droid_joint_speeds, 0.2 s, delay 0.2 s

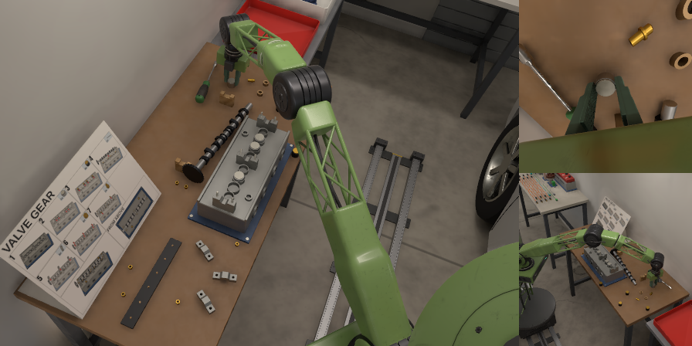R joints 3 60 52 0 68 45, 1123 -56 16, 0 0 -100, -74 -67 0, 31. Torso joints 548. Base. Camera -2 523 1205, 48 -33 -81, -44 -89 11

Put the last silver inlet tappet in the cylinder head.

[0.00, -0.01, -0.02, 0.00, 0.03, 0.00, 0.81, 0.000, 0.000, 0.000, 0.00]
